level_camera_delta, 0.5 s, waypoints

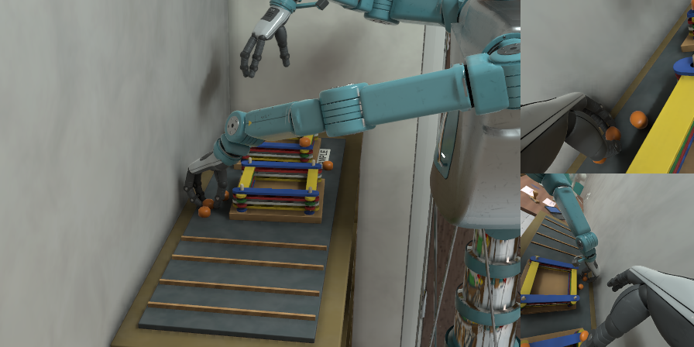R 15 552 1841, -1 100 0, -73 0 -68, 96, tips 15 -12 123, 21 106 124, 4 106 125. L -123 805 1648, 0 100 0, 91 0 -41, 23, tips 15 -26 124, 24 -63 125, 6 -64 125. Base. Camera 834, 0 41 91, 100 1 0

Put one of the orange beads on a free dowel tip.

R500500500t500500500 L527444494500508500483t500491498i499502499m499505498 B500500500
